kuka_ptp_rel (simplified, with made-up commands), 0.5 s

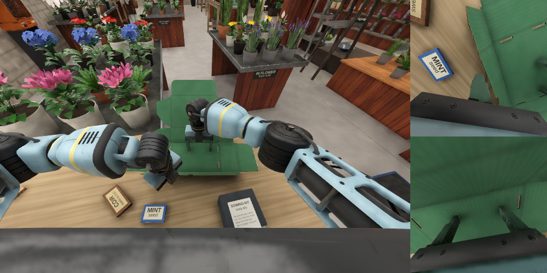R joints 95 -6 -87 43 -97 87 -131, 545 26 16, -18 0 -98, 0 -100 0, 90. L joints 95 38 -91 126 -111 88 -36, 369 124 66, 6 -1 -100, 82 -57 5, 0. Torso joints 440. Base. Head 0 50. Camera 171 -1 548, 64 0 -76, 0 -100 0

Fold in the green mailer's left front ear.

R: PTP_REL {A1 -0.02, A2 0.11, A3 0.03, A4 0.03, A5 0.03, A6 -0.03, A7 -0.10}
L: PTP_REL {A1 -0.51, A2 17.11, A3 -3.10, A4 1.41, A5 1.87, A6 -14.00, A7 -52.14}
